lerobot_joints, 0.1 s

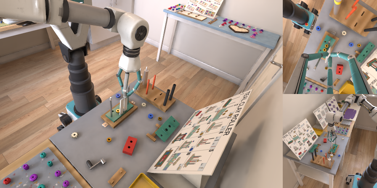R joints 120 32 -113 120 107 -74 82, 496 -70 140, -3 -3 -100, 100 -2 -3, 2, tips 0 -11 199, 5 3 199, -5 4 199. Torso joints 306. Base. Camera 835 -450 637, -41 60 -69, 76 64 10
{"j1.pos": 120.3, "j2.pos": 31.7, "j3.pos": -113.0, "j4.pos": 120.3, "j5.pos": 106.8, "j6.pos": -74.5, "j7.pos": 82.2, "grip.pos": 1, "thumb_x.pos": 0.0, "thumb_y.pos": -11.0, "thumb_z.pos": 199.2, "index_x.pos": 4.7, "index_y.pos": 3.3, "index_z.pos": 198.9, "middle_x.pos": -5.1, "middle_y.pos": 3.6, "middle_z.pos": 199.1, "t1.pos": 306.5, "forward.pos": 0.0, "left.pos": 0.0, "turn_left.pos": 0.0}

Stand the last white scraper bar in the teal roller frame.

{"j1.pos": 120.0, "j2.pos": 31.7, "j3.pos": -113.2, "j4.pos": 120.3, "j5.pos": 106.4, "j6.pos": -74.2, "j7.pos": 82.4, "grip.pos": 0, "thumb_x.pos": 0.0, "thumb_y.pos": -5.6, "thumb_z.pos": 197.6, "index_x.pos": -1.1, "index_y.pos": -0.4, "index_z.pos": 196.3, "middle_x.pos": 0.9, "middle_y.pos": -0.3, "middle_z.pos": 196.8, "t1.pos": 306.5, "forward.pos": 0.1, "left.pos": 0.0, "turn_left.pos": 0.0}
